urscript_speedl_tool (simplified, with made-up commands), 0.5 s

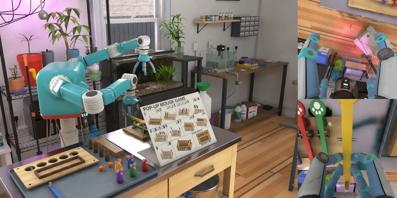R -117 571 1540, -1 100 1, -100 -1 7, 20, tips 0 -18 123, 16 0 122, 0 15 123, -18 0 122. L -40 399 1958, 0 100 0, 11 0 -99, 126, tips 0 73 123, 73 0 123, 0 -73 123, -73 0 123. Base. Camera 1625, -1 29 96, 100 2 0

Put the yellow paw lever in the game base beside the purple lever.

right: speedl(in_tool([-0.174, -0.160, 0.001, 0.00, 0.00, 0.00]), a=5)
right: rq_move(245)
right: set_thumb([0.000, 0.000, 0.000])
right: set_index([0.000, 0.002, 0.000])
right: set_middle([0.000, 0.000, 0.000])
right: set_ring([0.000, 0.002, 0.000])
left: speedl(in_tool([0.000, 0.000, 0.000, 0.00, 0.00, 0.00]), a=5)
left: rq_move(0)
left: set_thumb([0.000, 0.000, 0.000])
left: set_index([0.000, 0.000, 0.000])
left: set_middle([0.000, 0.000, 0.000])
left: set_ring([0.000, 0.000, 0.000])
set_base([0.000, 0.000, 0.000])
